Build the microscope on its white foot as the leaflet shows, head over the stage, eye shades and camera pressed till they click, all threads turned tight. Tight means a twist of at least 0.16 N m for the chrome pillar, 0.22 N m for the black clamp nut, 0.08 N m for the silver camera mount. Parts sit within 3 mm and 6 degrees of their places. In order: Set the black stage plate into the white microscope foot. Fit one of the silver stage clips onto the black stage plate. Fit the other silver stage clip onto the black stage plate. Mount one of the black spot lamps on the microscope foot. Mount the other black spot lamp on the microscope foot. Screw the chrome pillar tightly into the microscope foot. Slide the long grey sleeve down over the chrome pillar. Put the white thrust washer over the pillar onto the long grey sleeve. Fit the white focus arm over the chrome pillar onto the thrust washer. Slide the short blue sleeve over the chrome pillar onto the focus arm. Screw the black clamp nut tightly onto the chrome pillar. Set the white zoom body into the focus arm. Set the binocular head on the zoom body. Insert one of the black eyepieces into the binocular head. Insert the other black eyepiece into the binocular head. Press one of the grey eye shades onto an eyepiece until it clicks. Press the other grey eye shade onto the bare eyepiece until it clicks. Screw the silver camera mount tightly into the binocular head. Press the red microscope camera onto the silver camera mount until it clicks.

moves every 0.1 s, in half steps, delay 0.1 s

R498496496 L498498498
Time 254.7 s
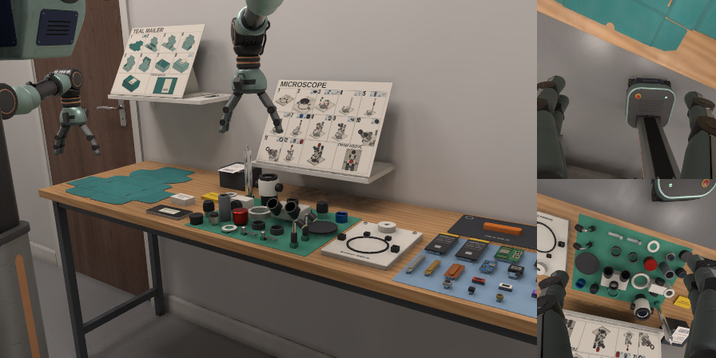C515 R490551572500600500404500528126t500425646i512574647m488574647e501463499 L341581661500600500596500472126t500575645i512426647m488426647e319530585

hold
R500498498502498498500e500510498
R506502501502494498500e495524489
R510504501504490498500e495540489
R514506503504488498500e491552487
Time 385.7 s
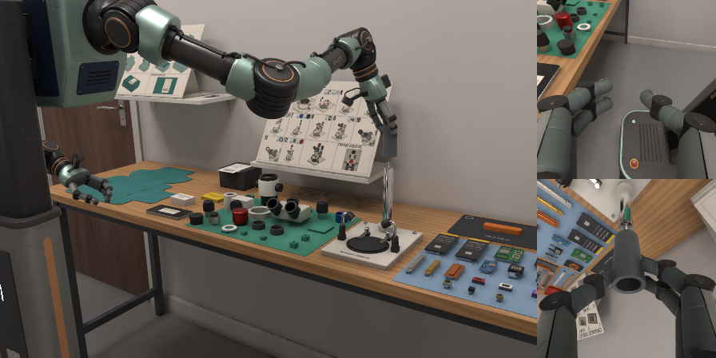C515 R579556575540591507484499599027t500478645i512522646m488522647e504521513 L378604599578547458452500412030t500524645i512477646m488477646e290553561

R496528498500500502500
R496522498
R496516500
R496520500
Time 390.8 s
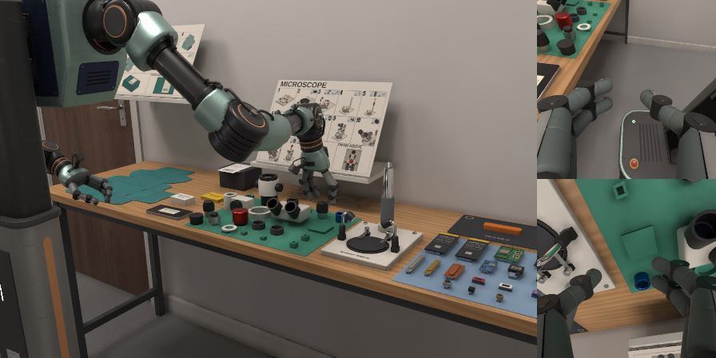C515 R534603582518597516435500576055t500463646i512535647m488535647e486542502 L378604599578547458452500412030t500524645i512477646m488477646e290553561

R398516516491464507500
R398516516491466507500
R394516518489464507500
R396516516489464505500
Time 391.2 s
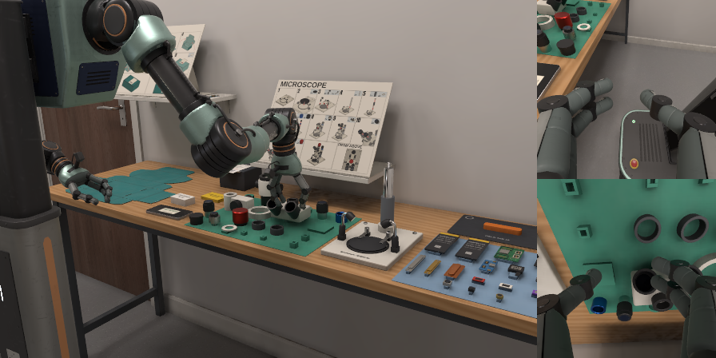C515 R512606585509599514418500557055t500463646i512535647m488535647e476550504 L378604599578547458452500412030t500524645i512477646m488477646e290553561

R398516516489466505500
R400518517489466505500
R398518516490464503500
R404518515490466501500
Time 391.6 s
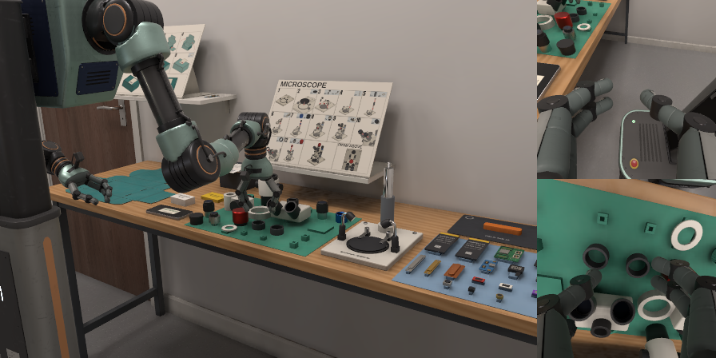C515 R491610589502600507406500534055t500463646i512535647m488535647e458561512 L378604599578547458452500412030t500524645i512477646m488477646e290553561

R412520514490470501500
R437522510494478501500
R459524504496486502500
R484516500
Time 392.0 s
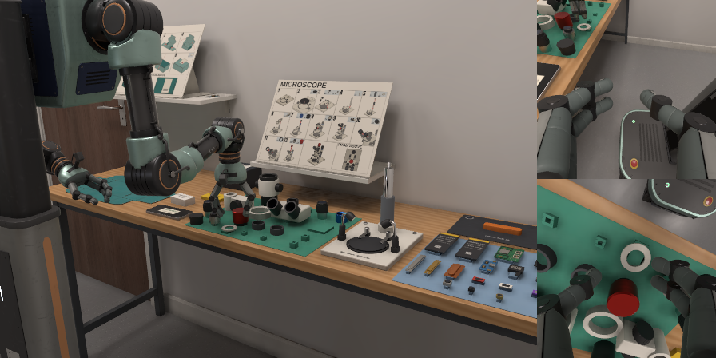C515 R473615592500600501401500513055t500463646i512535647m488535647e436567521 L378604599578547458452500412030t500524645i512477646m488477646e290553561

hold
R502500498500500500500
hold
R500500500
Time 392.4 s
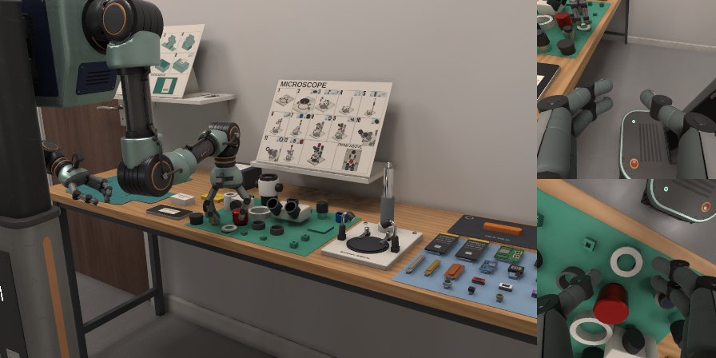C515 R471617592500600500401500510055t500463646i512535647m488535647e433567522 L378604599578547458452500412030t500524645i512477646m488477646e290553561

R500514498
R500530498
R500538496
R500532498
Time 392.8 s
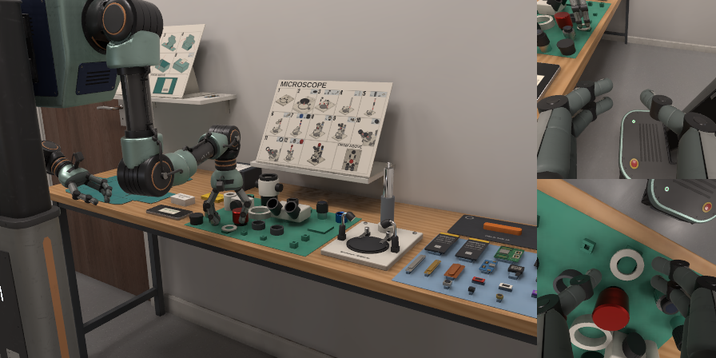C515 R471620591500600500401500510055t500463646i512535647m488535647e433567522 L378604599578547458452500412030t500524645i512477646m488477646e290553561

R500518498500500500500
hold
hold
Rt500505500i500495500m500495500
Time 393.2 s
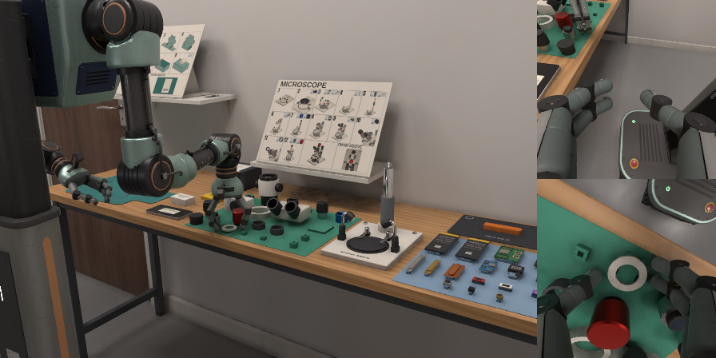C515 R471625591500600500401500510055t500463646i512535647m488535647e433567521 L378604599578547458452500412030t500524645i512477646m488477646e290553561

hold
Rt500505500i500495500m500495500
Rt500505500i500495500m500495500
Rt500506500i500495500m500494500
Rt500506500i500495500
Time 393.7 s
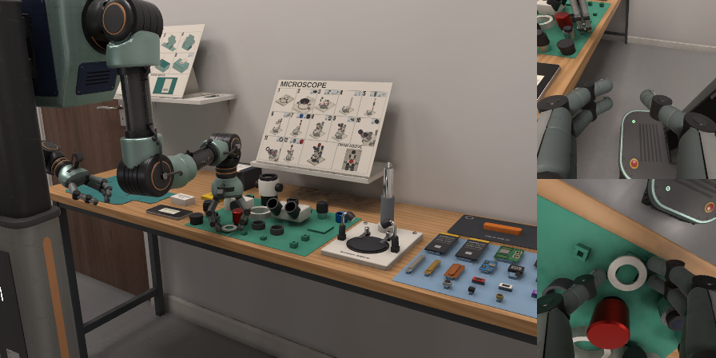C515 R471625591500600500401500510046t500469646i512530647m488532647e433567521 L378604599578547458452500412030t500524645i512477646m488477646e290553561

Rt500506500i500495500m500494500
Rt500501500i500500499m500494500
Rt500503499i500498499m500498499
Rt500507498i500495499m500495499
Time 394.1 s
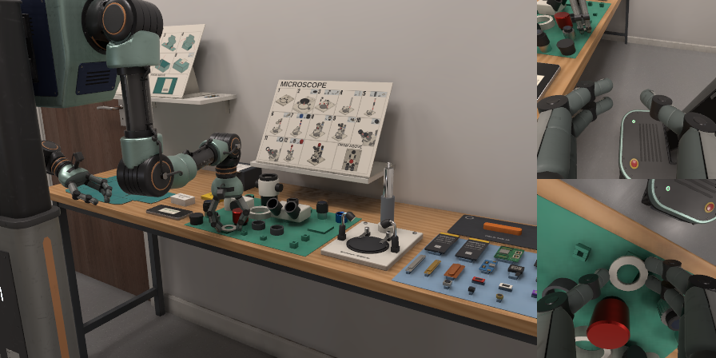C515 R471625591500600500401500510039t500473646i512528647m488528647e433567521 L378604599578547458452500412030t500524645i512477646m488477646e290553561

Rt500512497i500492499m500493498
Rt500513496i500490498m500491497
Rm500490498
hold
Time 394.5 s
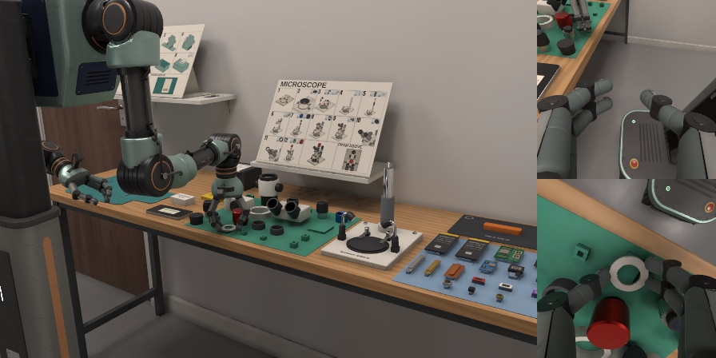C515 R471625591500600500401500510037t500474646i512527647m488528647e433567521 L378604599578547458452500412030t500524645i512477646m488477646e290553561

Rm500490498
Ri500490498
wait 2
R500500498
R502502498
hold
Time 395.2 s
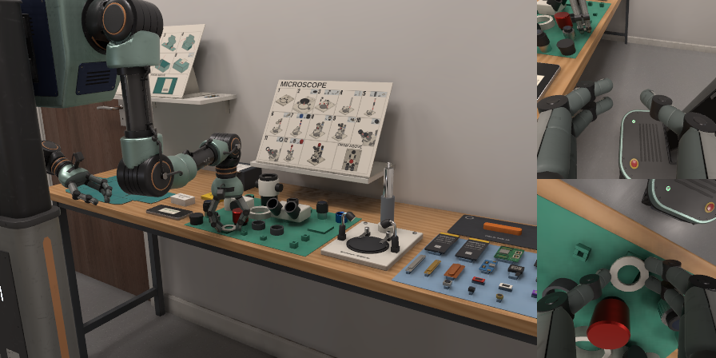C515 R471625591500600500401500510036t500475645i512527647m488528647e433567521 L378604599578547458452500412030t500524645i512477646m488477646e290553561

hold
R502494498
R504486498
R510480497
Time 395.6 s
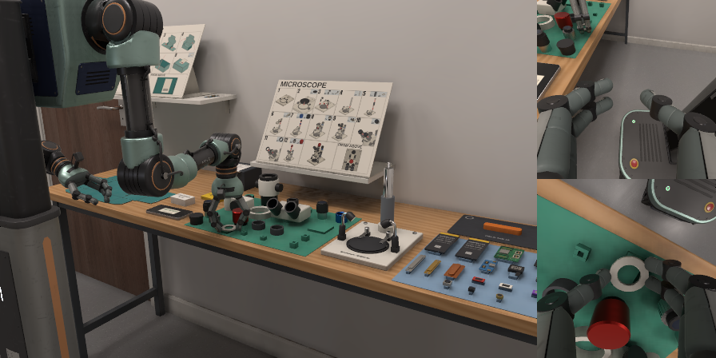C515 R471625591500600500401500510036t500475645i512527647m488528647e434567521 L378604599578547458452500412030t500524645i512477646m488477646e290553561

R517476494500498500500t500507498i500493498m500492498
R529474491
R541468488500498500500
R560462482500498500500t500508498
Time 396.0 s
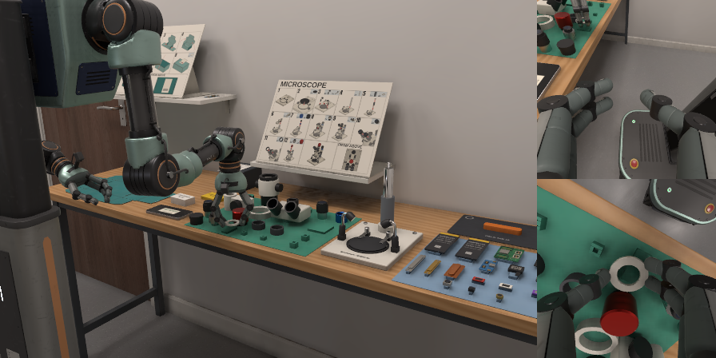C515 R475620590500600500400500509037t500474645i512527646m488528647e438566520 L378604599578547458452500412030t500524645i512477646m488477646e290553561

R575456477500496502500
R585452474500494502500
R591450474
R593446471500496500500
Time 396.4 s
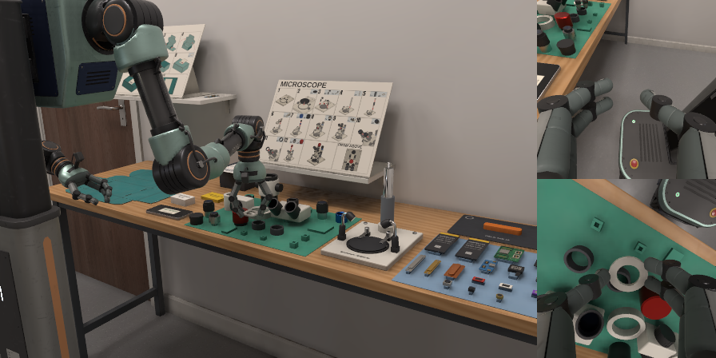C515 R490611586499600500400499507037t500473645i512527646m488527647e457562514 L378604599578547458452500412030t500524645i512477646m488477646e290553561

R591448472500494500500
R591446474500494500500
R591444476500496500500
R591442476500496500500
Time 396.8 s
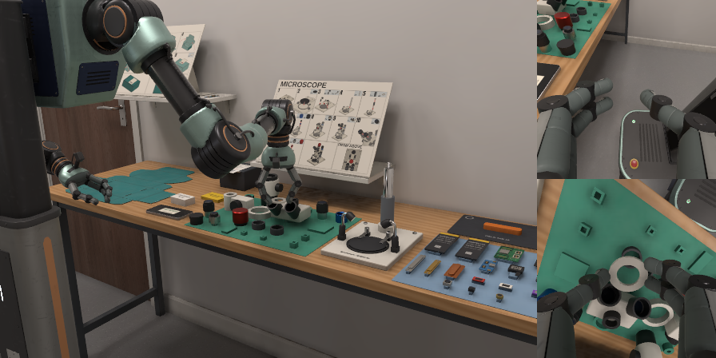C515 R509600580499600500400499503037t500473645i512527646m488527647e479549508 L378604599578547458452500412030t500524645i512477646m488477646e290553561

R590440478500494500500
R588438480500494498500
R588436484500494498500
R586436486500494500500
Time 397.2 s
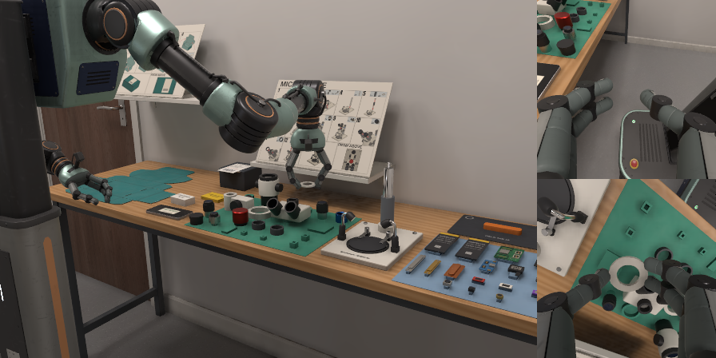C515 R529588576499600500400499499037t500473646i512527646m488527647e493535506 L378604599578547458452500412030t500524645i512477646m488477646e290553561

R586434488500494500500
R583432490500494498500
R583428492500494498500
R581426496500492498500
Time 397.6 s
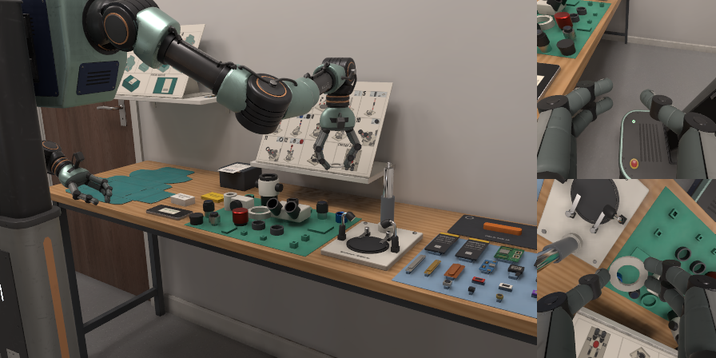C515 R548574574499600500400499495037t500473646i512527646m488527647e500528511 L378604599578547458452500412030t500524645i512477646m488477646e290553561

R578424499500492498500
R574424503500494500500t500511497i500493498
R576420505498494500500t500512497i500492498m500491498
R568424506498494498500i500491498
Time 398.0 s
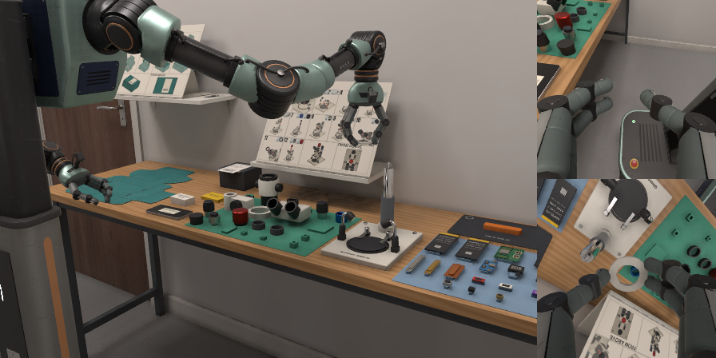C515 R565559573498600501401499490037t500474645i512527646m488527647e505521526 L378604599578547458452500412030t500524645i512477646m488477646e290553561

R562426508498494498500
R550438507498494498500
R536454505
R520472502500498496500
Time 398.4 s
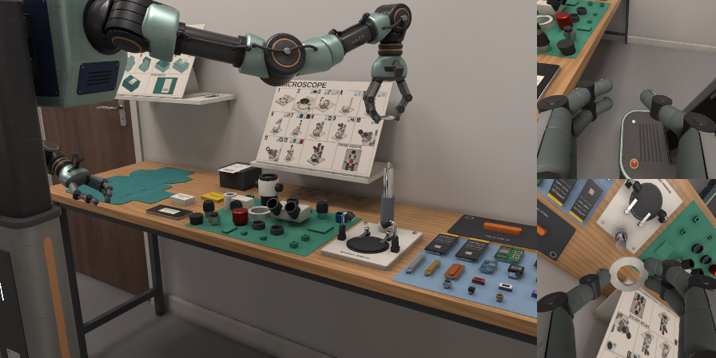C515 R578545575498600501401498485036t500474645i512527646m488527647e509506544 L378604599578547458452500412030t500524645i512477646m488477646e290553560

R504488500500498498500t500510497i500493498m500492498
Rt500508498i500494499m500493499
hold
hold
